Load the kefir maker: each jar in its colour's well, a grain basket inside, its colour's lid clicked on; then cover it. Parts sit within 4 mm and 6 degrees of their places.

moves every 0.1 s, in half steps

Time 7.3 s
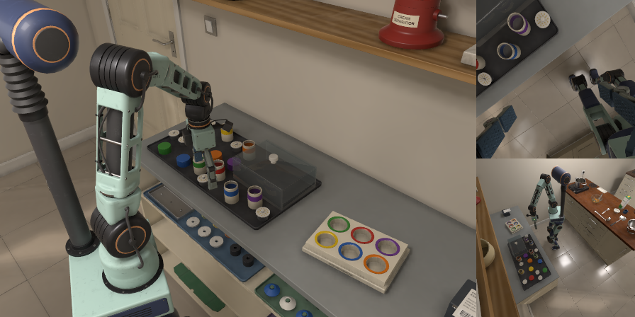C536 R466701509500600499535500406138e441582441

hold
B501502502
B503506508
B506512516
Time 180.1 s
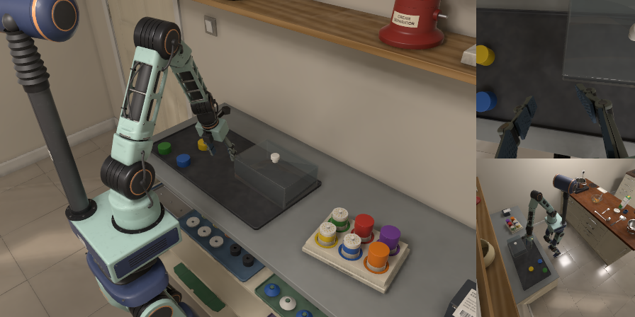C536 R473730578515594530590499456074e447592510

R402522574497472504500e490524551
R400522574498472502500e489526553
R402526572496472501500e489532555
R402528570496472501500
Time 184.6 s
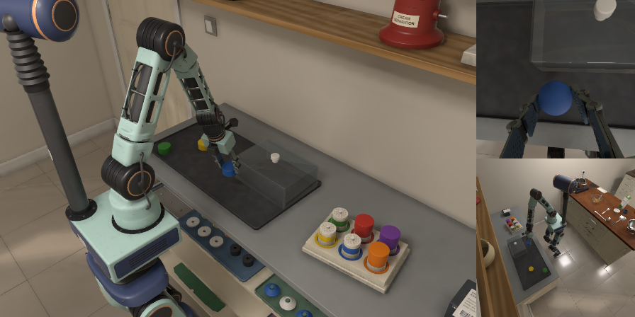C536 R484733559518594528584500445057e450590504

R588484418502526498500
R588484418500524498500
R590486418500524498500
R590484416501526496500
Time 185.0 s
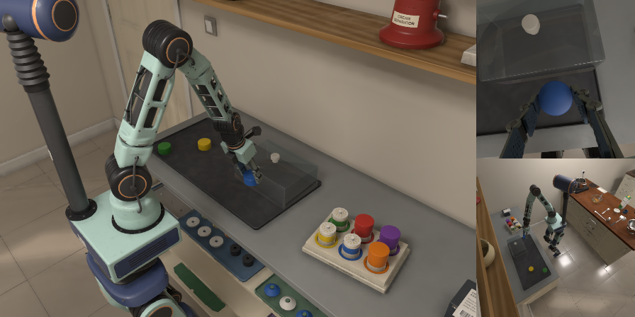C536 R504729541524594526572501431057e456589490

R588486416501526496500
R588486416501526496500
R588486416500526498500
R590488416502526498500
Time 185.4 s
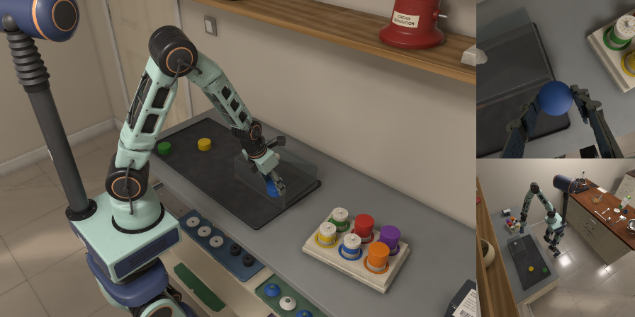C536 R523726522530593521557500418057e460589479

R590490416503526496500
R590492416501526496500e524512462
R588492416499526496500e525514466
R588494416501526496500
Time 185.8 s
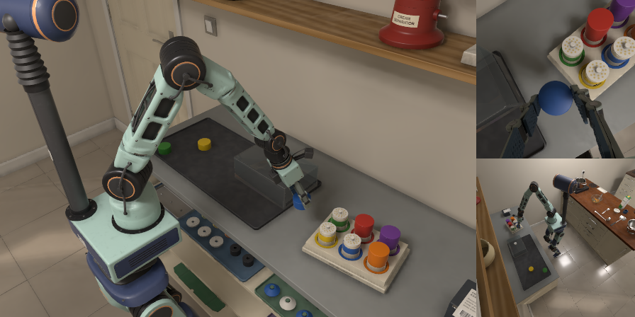C536 R542725503536592516540500408057e466592469

R586496415501526496500
R588498416501526496500
R586500417499526496500
R583500421499526496500
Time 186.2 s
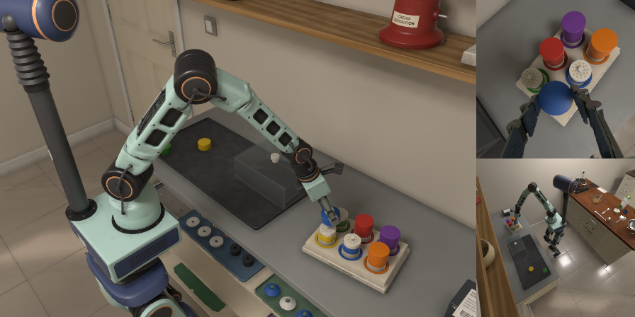C536 R561725484540591509521500402057e473597462

R573500429499522496500
R558500446501516496500
R538500465501512496500
R518500483
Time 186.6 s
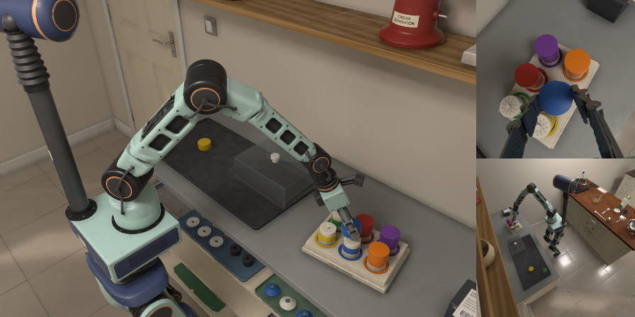C536 R572725473542590505509501400057e479602459

R505500497
hold
hold
R500514502
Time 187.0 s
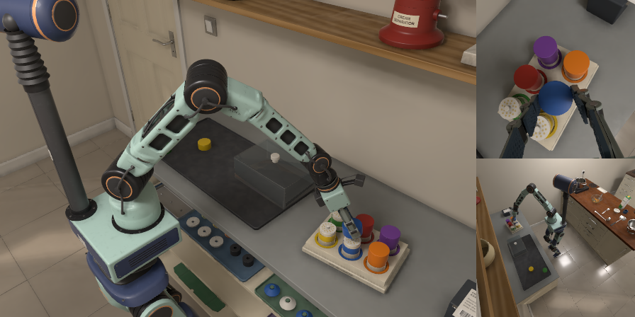C536 R573725473543590504509500400057e479602460

R498528502
R500534500
R500532500
R500526500
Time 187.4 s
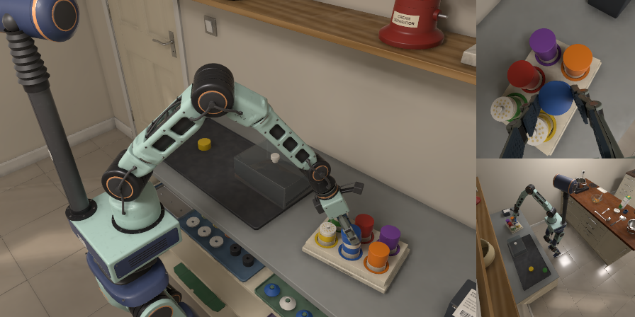C536 R572732474543590504510500400057e482605461

R502518502
R506510501
R510504500500500502500
R510504500501500506500
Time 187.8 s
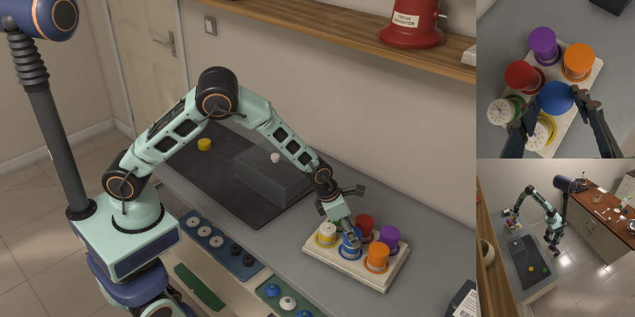C536 R574734474541591504509500400057e485607461

R506508501500500510500
R506508501499500514500
R504510501499500516500
R502514500499500514500
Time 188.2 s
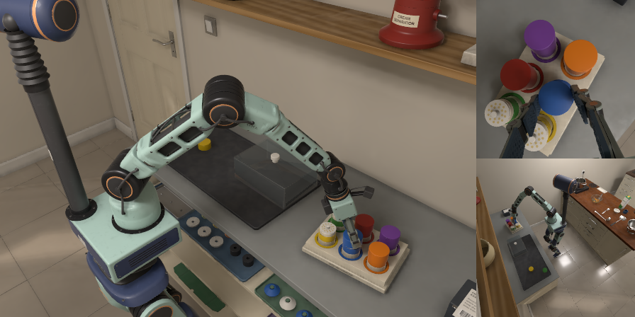C536 R575737474531595504509501400057e488611459

R500520500498500510500
R500522500499500506500
R498528500
R498530500
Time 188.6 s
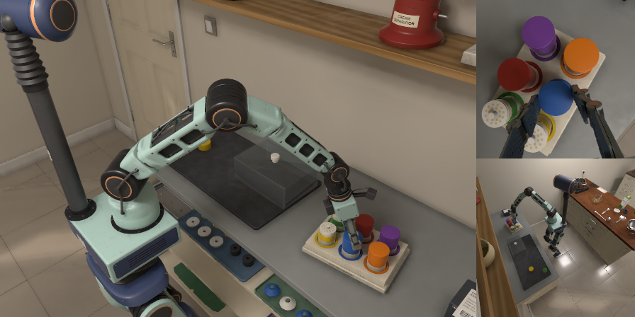C536 R575738474529596503510500400057e490614459

R498524500
R498516500
R498510500e504506493
R498500500
